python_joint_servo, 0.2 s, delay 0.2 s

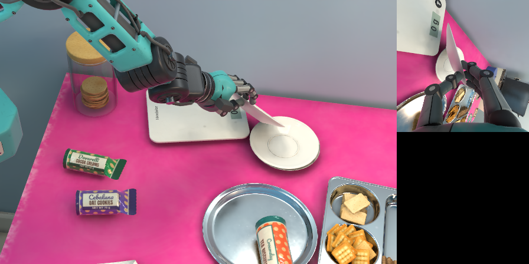R joints -48 52 100 -28 -16 -32, 342 572 153, 8 78 -63, 8 62 78, 0, tips 0 -7 119, 19 1 124, 0 6 122, -19 11 122. Camera 987 -111 1090, -50 44 -74, 62 78 5
arm.servo_j([-0.844, 0.902, 1.753, -0.489, -0.274, -0.553])
arm.gripper.move(0.000)
arm.move_thumb(0.000, -0.007, 0.119)
arm.move_index(0.019, 0.001, 0.124)
arm.move_middle(0.000, 0.006, 0.122)
arm.move_ring(-0.019, 0.011, 0.122)

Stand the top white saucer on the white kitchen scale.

arm.servo_j([-0.837, 0.901, 1.878, -0.686, -0.230, -0.848])
arm.move_thumb(0.000, 0.000, 0.116)
arm.move_index(0.019, -0.006, 0.120)
arm.move_middle(0.000, 0.000, 0.120)
arm.move_ring(-0.019, 0.007, 0.121)
